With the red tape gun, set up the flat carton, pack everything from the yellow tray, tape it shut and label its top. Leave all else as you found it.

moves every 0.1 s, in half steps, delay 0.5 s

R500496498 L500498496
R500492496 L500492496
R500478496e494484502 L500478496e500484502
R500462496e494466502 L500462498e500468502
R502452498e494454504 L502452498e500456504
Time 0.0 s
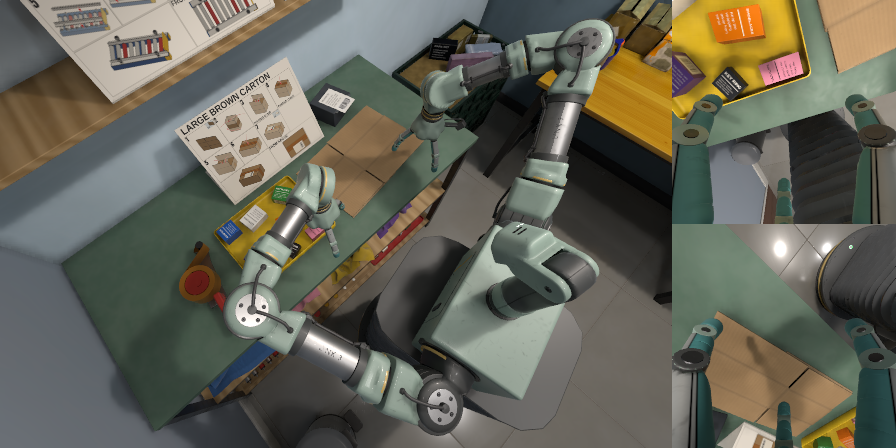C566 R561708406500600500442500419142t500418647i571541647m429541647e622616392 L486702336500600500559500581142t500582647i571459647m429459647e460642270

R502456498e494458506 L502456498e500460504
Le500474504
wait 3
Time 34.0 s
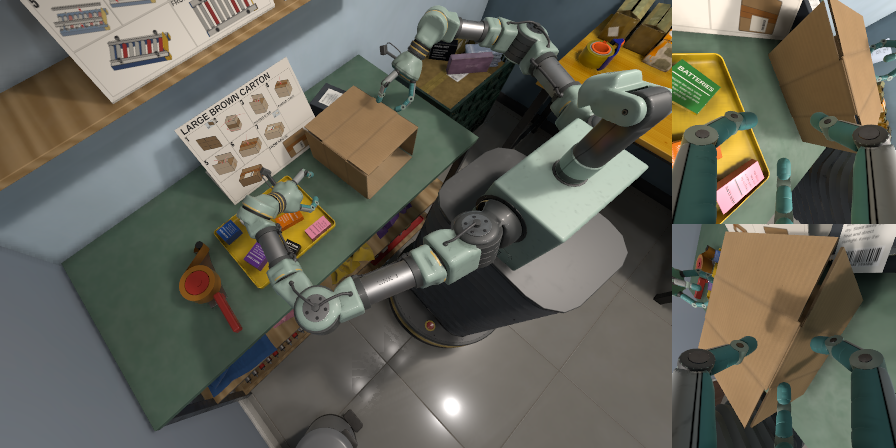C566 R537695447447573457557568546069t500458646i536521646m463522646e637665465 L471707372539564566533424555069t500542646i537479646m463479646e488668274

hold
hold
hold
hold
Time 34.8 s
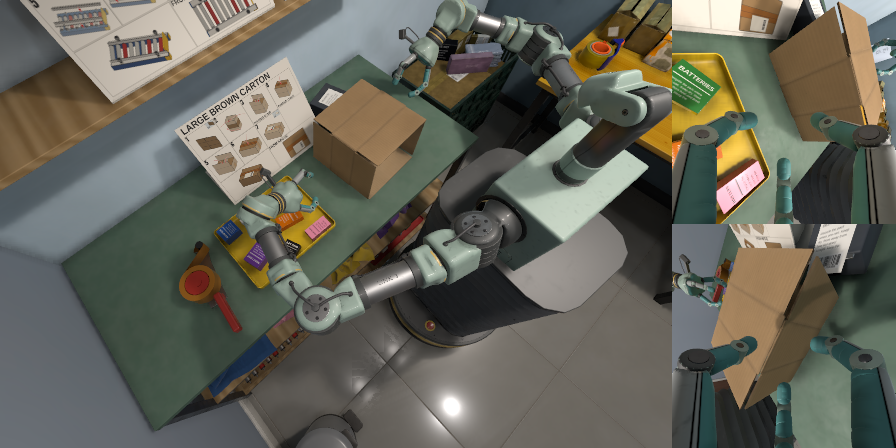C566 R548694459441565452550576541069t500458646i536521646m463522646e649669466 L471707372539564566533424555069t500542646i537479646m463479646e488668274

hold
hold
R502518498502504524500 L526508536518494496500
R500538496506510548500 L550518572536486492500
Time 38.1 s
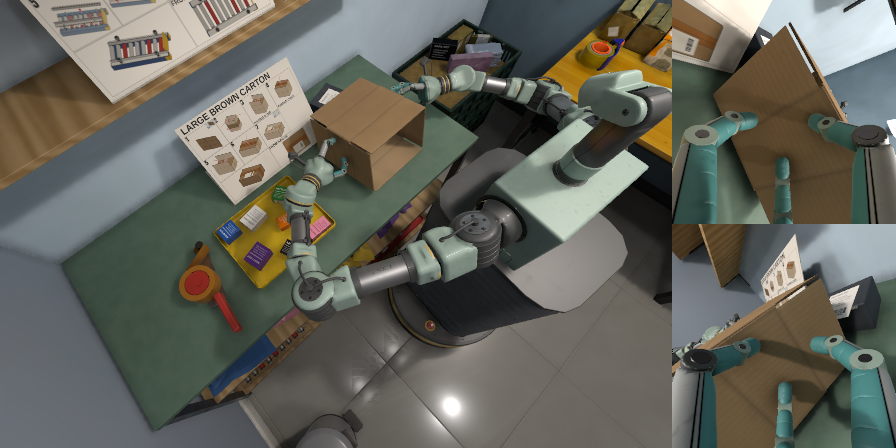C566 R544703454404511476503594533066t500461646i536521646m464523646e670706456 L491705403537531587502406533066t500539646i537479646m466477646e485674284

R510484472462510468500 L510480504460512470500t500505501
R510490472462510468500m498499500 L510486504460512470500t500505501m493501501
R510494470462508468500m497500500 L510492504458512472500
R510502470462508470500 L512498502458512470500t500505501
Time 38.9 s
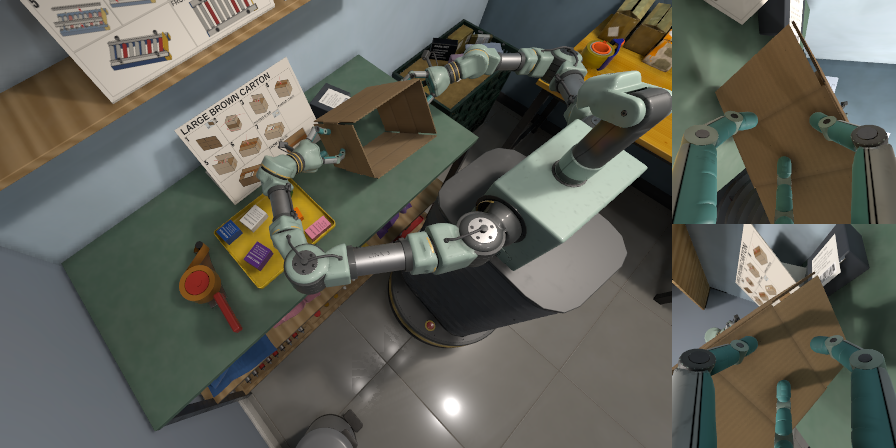C566 R548696448409534477536593492067t500458647i536521646m465520647e672685464 L490697402558546567479430568067t500541647i537479646m465480647e481665297

R512530466458508472500m496502501 L516526500456512474500
R514538464458508472500m495502501 L516532498456514474500
R514544464458508474500 L516538498456512474500t500505501m493498501
R514552464458508474500 L516548498456512474500
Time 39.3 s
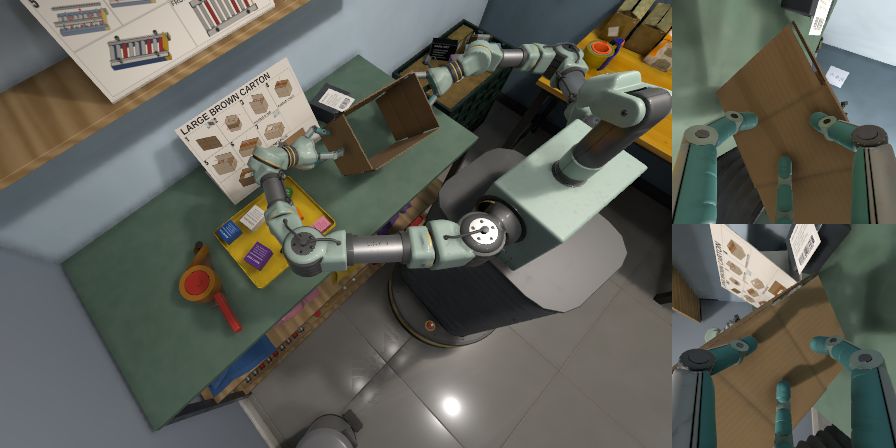C566 R551697445413542473549582471067t500458647i536521646m465520646e671683464 L490698401569549553473449582067t500542647i537479646m464481647e480663306

R514556464460508476500 L518552498458512476500
R510544470470506482500m494503500 L516540500470510482500
Rt500496501 L516524502m494497502
R500514486492500494500t500497501
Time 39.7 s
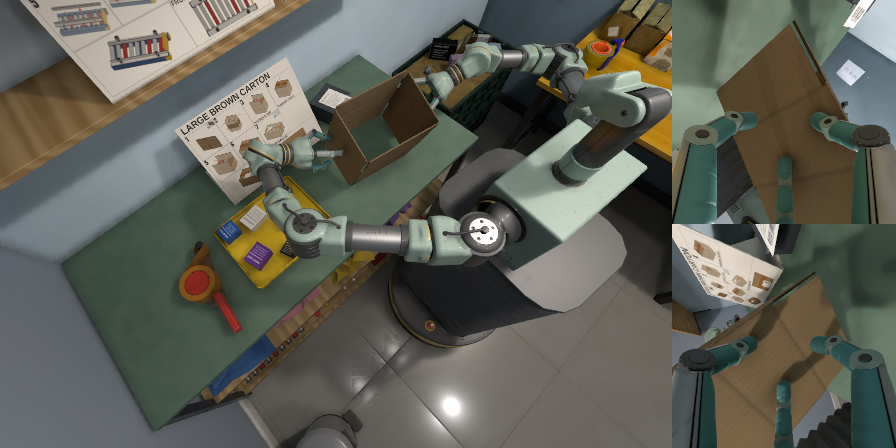C566 R553701440418547467558566452067t500458647i536521646m465520647e671683464 L490702400578549538472473592068t500542646i537479646m464480646e480663317

Rm495504501
Lm496497501
L514500502498502502500
R494502492t500499500
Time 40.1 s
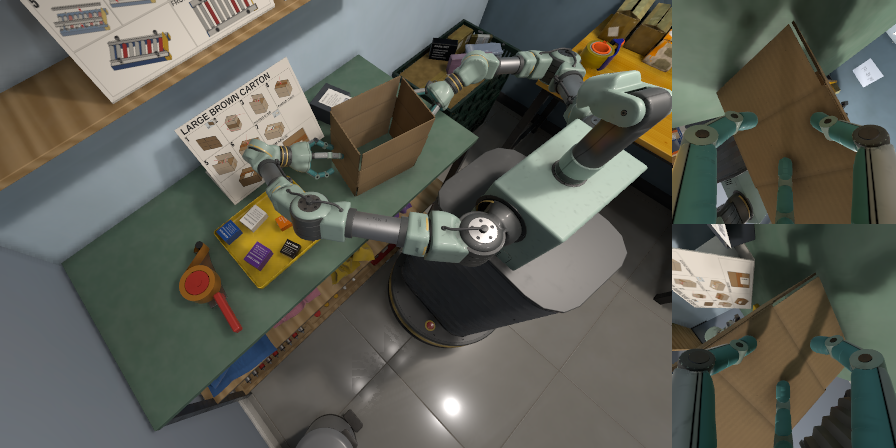C566 R556709436422550461562547437068t500457647i536521646m464519646e672687463 L491709399586545523475497597069t500542647i537479646m462481646e482667329

Rm495503502
R494502492 Lm497497501
R496502494t500494500i505502500m490506501 L510500502t500510501i504498501m493494501
R506502498t500484500i512507500m481511501 L500500496t500521500i511493501m484489500
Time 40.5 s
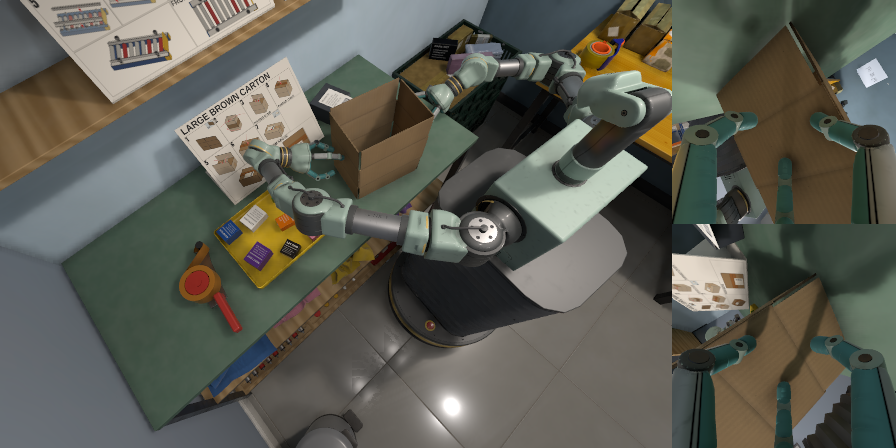C566 R557711435423549460562544435069t500456647i536521646m464521646e672688463 L491710399587544522476500597069t500542647i537479646m462480647e483668332

R516498504502500498500t500476499i515509500m474515499 L488494490498500502500t500529498i515491500m476486498
R522470508506500490500t500476499m475513498 L478468486492492506500t500528497m476487497
R524434510512500482500t500483498m482509497 L470434482486482512500t500519497m481491497
R520390508518498468500t500501500m499500499e468382526 L462392476476470520500t500498501m497499500e492416446
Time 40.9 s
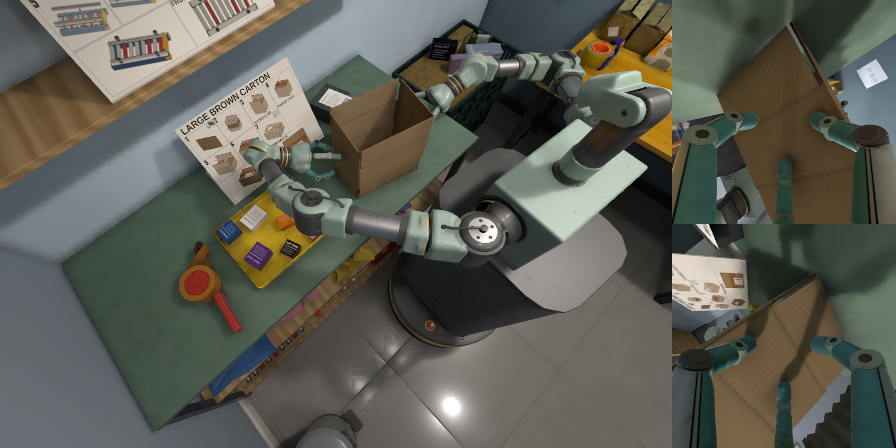C566 R557711435423549459562544435069t500456647i536521646m464521646e672688463 L491710399587544522476500597069t500542647i537479646m462479647e483668331

R514356504522498458500t500508501m509495501 L460358474468460526500t500489502m507505501
R508334502526498452500t500509501m511494501 L458338474462452532500t500487502m510506502
R506324502528500448500m508495501 L460330476460448534500
R508328500530500446500t500502500 L470336480460446534500
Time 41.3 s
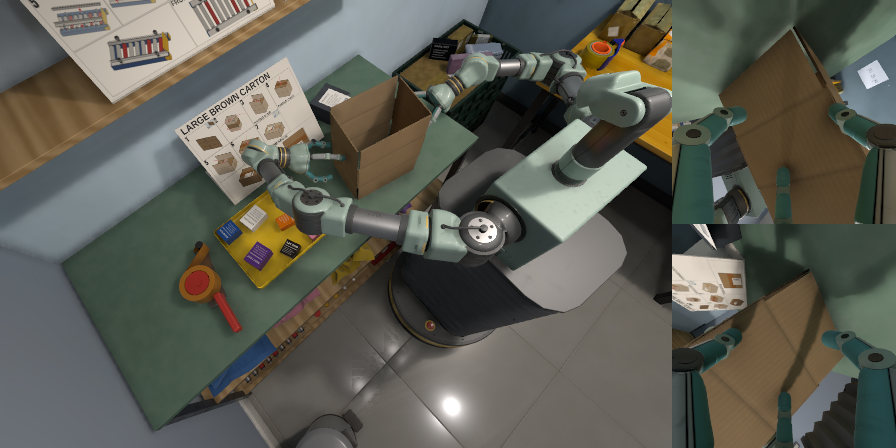C566 R558711436424551459563543436110t500436646i550529647m442534647e673687463 L490710398587545521476501597110t500567645i549472647m444467646e483667332

R508344492530500444500 L484350482458446534500m502501500
R512392472534498438500 L512378484456444534500
R512442454536498436500 L544408488454442536500
R510480458530498450500 L578446492452438538500
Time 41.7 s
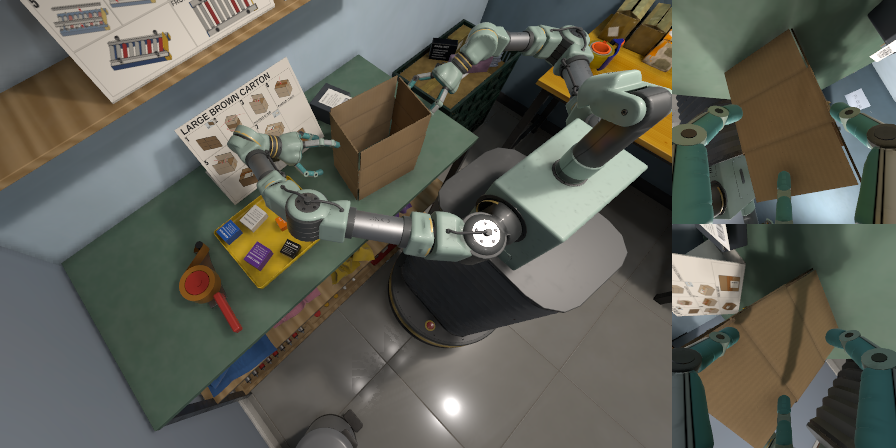C566 R560693437435567465571537440108t500438646i552530646m444532646e667667467 L483692395576559528458511590109t500563646i552470646m444468646e481653322

R508494472518500468500 L606474498452436540500e530428482
L624494502452436540500e534426506
L636502505452436542500
L638508505450436540500
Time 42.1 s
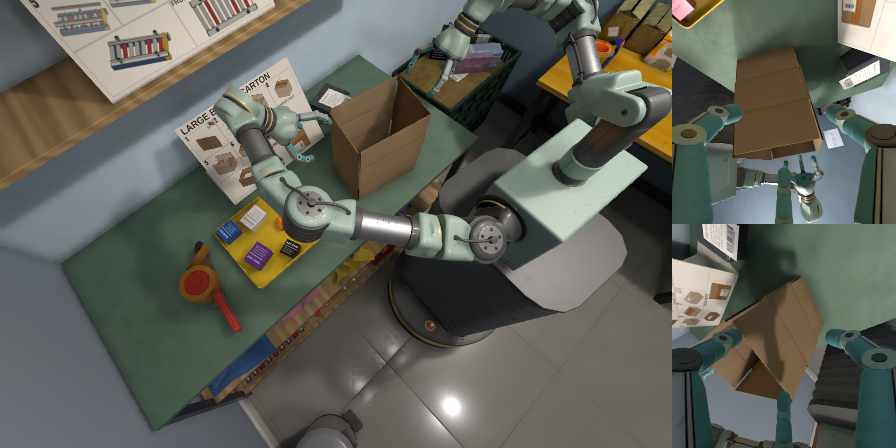C566 R562670437458588477580524445104t500440646i552530646m448530646e653639463 L478670392555577532432519571105t500560647i552470646m447470647e484636315

L630508502454438540500
L594506500466454528500
L556502498480472518500
hold
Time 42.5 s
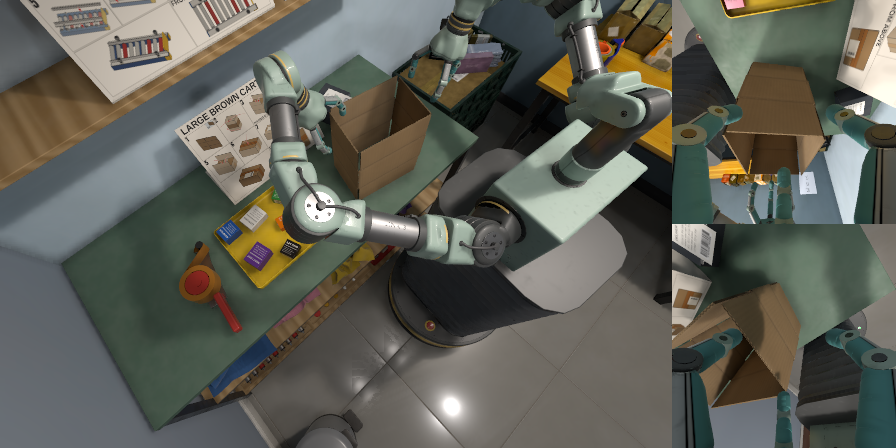C566 R563668432479597488585512448104t500440646i552530646m448530646e642626457 L491664391528593523410517540105t500560647i552470646m448470646e489625311

R500498498
hold
L502498498
hold
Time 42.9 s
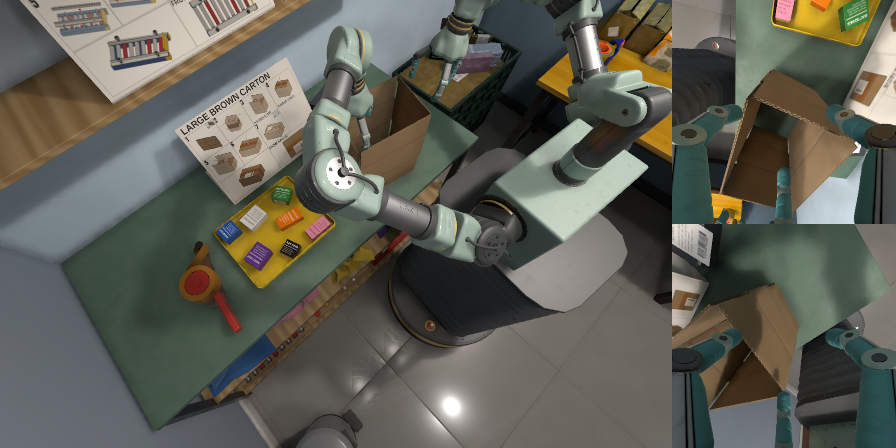C566 R564668432479597488585512448104t500440646i552530646m448530646e642626457 L509666392503600504400503507105t500560647i552470646m448470646e496612320

hold
hold
L504498500
hold
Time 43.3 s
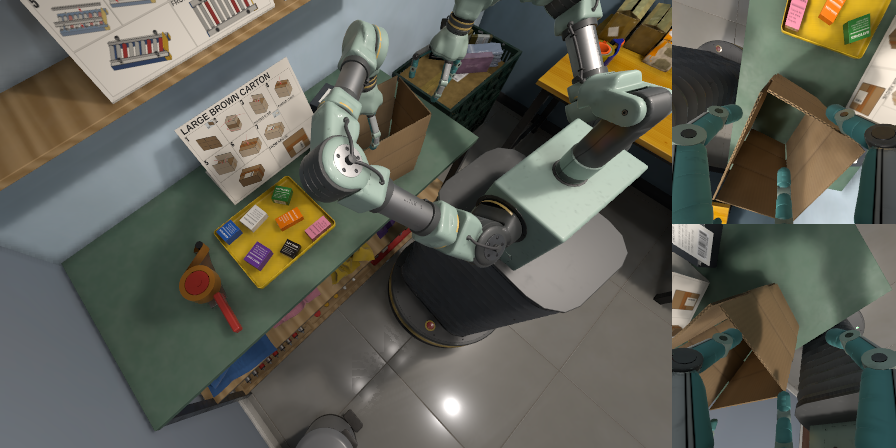C566 R563668432479597488585512448104t500440646i552530646m448530646e642626457 L512666391499600500400499501105t500560647i552470646m448470646e498610322

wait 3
R500520500500498502500 L502520500500498500500
R498542504 L502542500
R496562508500496500500 L500562500500496500500
R494566510500496500500 L502564502500496500500
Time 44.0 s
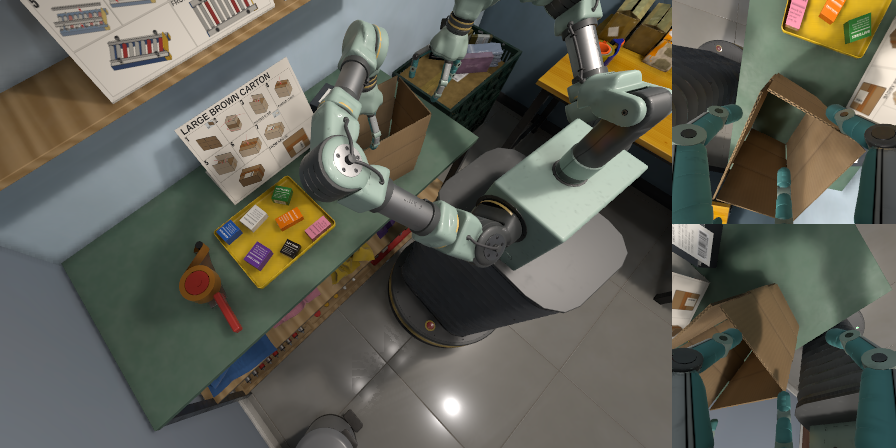C566 R563668432479597488585512448104t500440646i552530646m448530646e642626457 L512666392500600500400500501105t500560647i552470646m448470646e498610322

R490548504 L506548506
R486528494 L514526512
R478508486 L522508516
R472502480 L528500516
R468502478 L530498518
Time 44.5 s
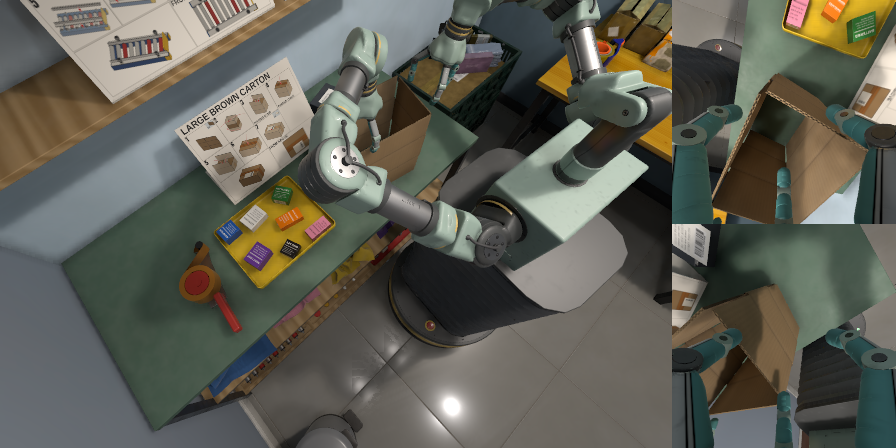C566 R563673433479597488585512449104t500440646i552530646m448530646e642629459 L512671392500600500400500500105t500560647i552470646m448470646e496613323

R466506476 L532500518t500499500
R466510476 L532502518
R468516478 L534504518t500497500
R470520480500498500500 L534506518t500495500
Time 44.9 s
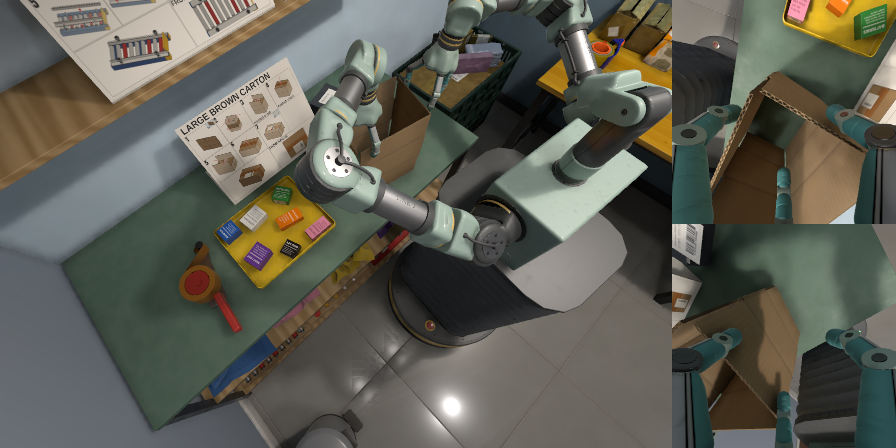C566 R561679433479597488586512450104t500440646i552530646m448530646e640632460 L513677393500600500400500499105t500560647i552470646m448470646e495616325

R474526480 L534508518t500493501
R478530484 L532512518t500492501
R482532486 L532514518t500492501
R486536490m499499500 L530518516t500492501
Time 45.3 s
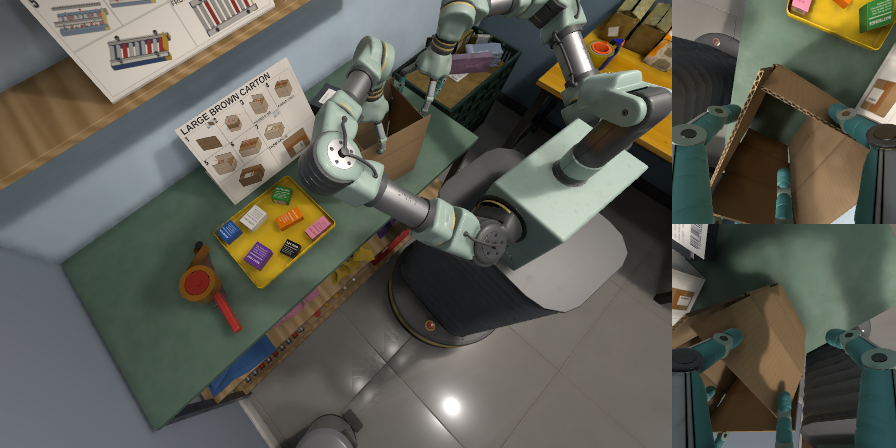C566 R556680430479597488586512450103t500440646i552530646m449530646e634632458 L517677396500600500400500499107t500563646i552470646m448470646e496615329

R492536492 L530520516t500492500
R498538494t500500501m499500501 L528522514t500491500
R502536496 L526524514
R506534500 L524528512
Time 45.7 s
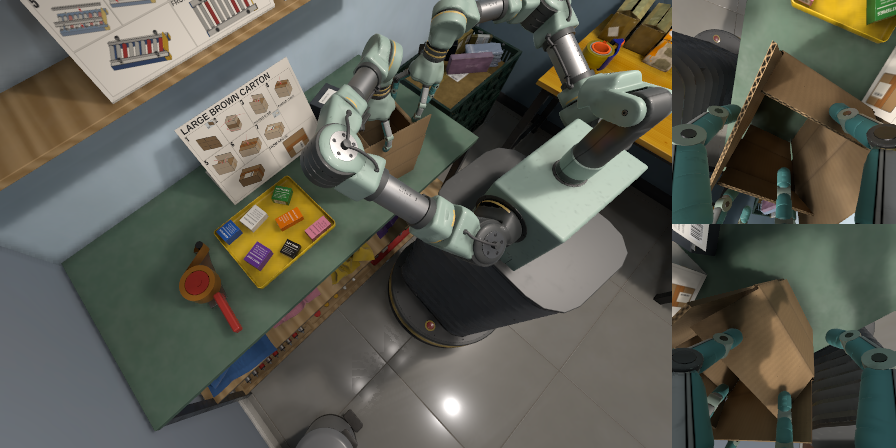C566 R551683427479597488586512450103t500440646i552530646m449530646e630634457 L522679399499600500400499498107t500564646i552470646m448470646e497615333

R510532502 L520530512
R510524504 L518532510e500514522
R510518504m501502500 L516534508500500498500t500496501
R508510502 L514534506t500497501
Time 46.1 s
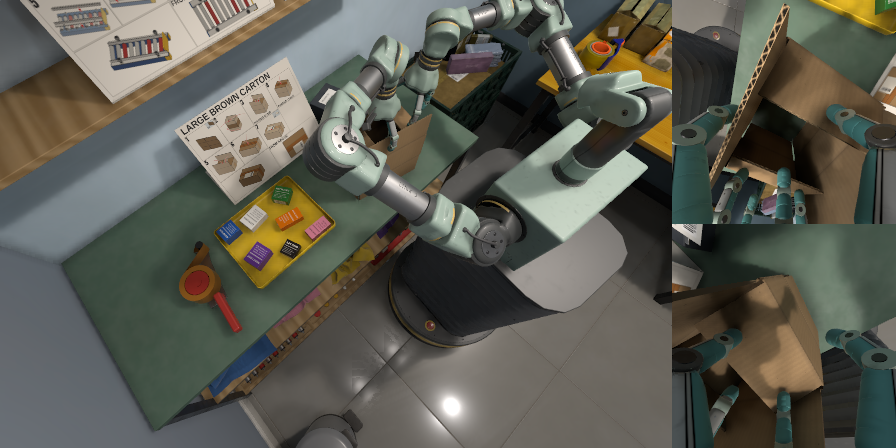C566 R549688426479597487586512450104t500440646i552530646m448529646e627637457 L526682401499600500400499499105t500560646i552470646m448470646e498616337

Rt500500499m503503500 L512534506t500498501
R508504494m504503500 L508530504
R512504484502502498500 L504522502500502498500t500498500
R520502468502514500500m505504500 L498512498500516498500i498501501
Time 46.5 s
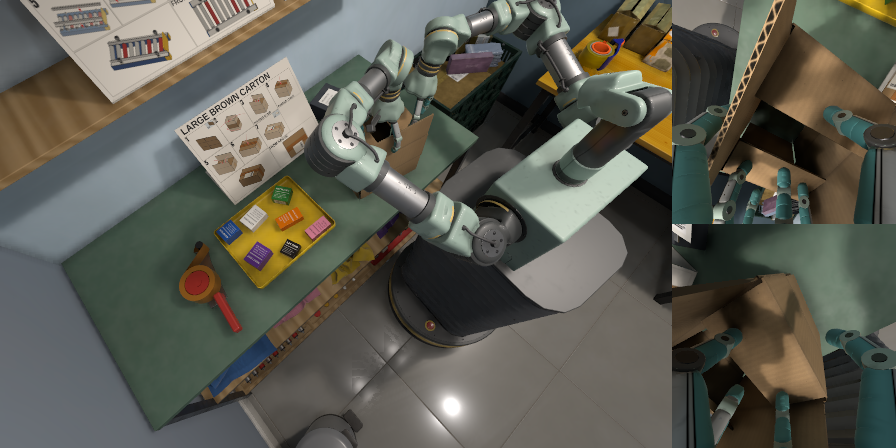C566 R550693426479597487586512451105t500440647i552530646m446528647e628640459 L528686403499600500400499499103t500557646i552470646m448470646e498618341

R524502454502530500500 L492506496500530498500t500498500
R524500446502542500500m503504500 L488506494500542498500t500499500
R520502444500548500500 L484504494500548498500
R516502442502550498500 L482504494500552498500
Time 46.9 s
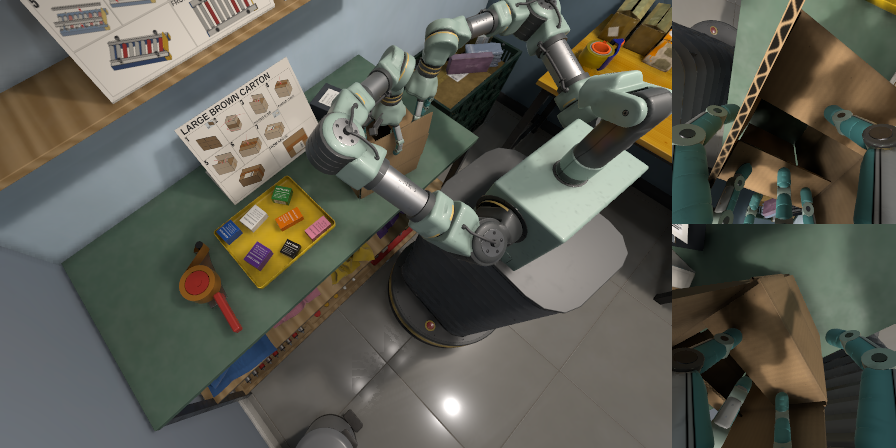C566 R550694426479597487586512450105t500440647i552530646m445528647e628641459 L530690404499600500400499499104t500559647i553470646m448470646e498620343

R512500442502550500500 L482504494500552500500t500500501
R508500442502550500500 L482504496498552500500t500501500i498502500
R504500442502550500500m502503500 L482504498498552500500
R500500444502550498500 L482504500498552498500
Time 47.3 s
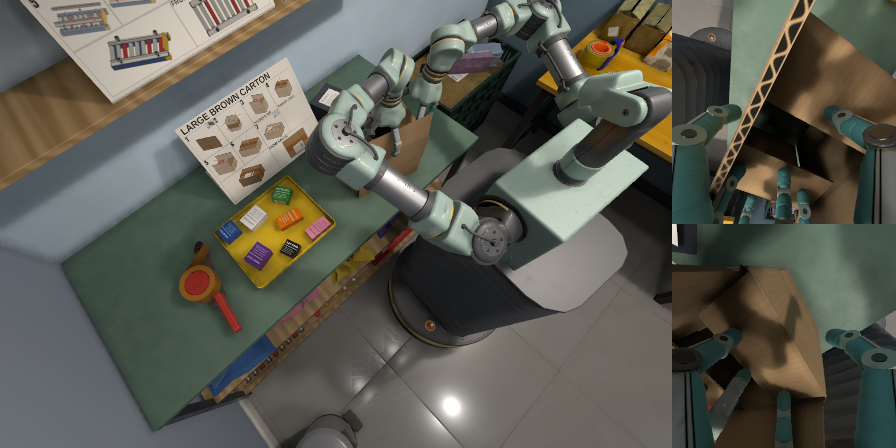C566 R553694422477597490579512441104t500440646i552530646m449530647e628641459 L530691404499600500400499510104t500558647i553469647m448470646e498620342

R496500444502550498500 L482504502498552498500i498502500
R492500444504550498500 L482504502498552498500
R490500444504550498500 L482504502498552500500
R486500446504550500500 L484504504498552500500i497502501
